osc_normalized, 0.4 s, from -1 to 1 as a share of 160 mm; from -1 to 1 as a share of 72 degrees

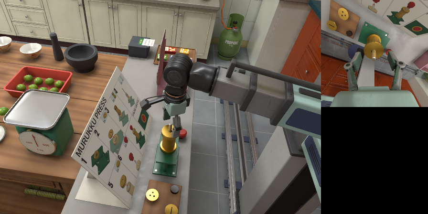R -51 -579 202, 0 0 -100, -88 -47 0, 70. Base. Camera 506 -571 826, -71 -6 -70, -14 99 5

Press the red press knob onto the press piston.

[-0.379, 0.136, -0.216, 0.001, -0.004, 0.000, -0.16, 0.000, 0.000, 0.000]
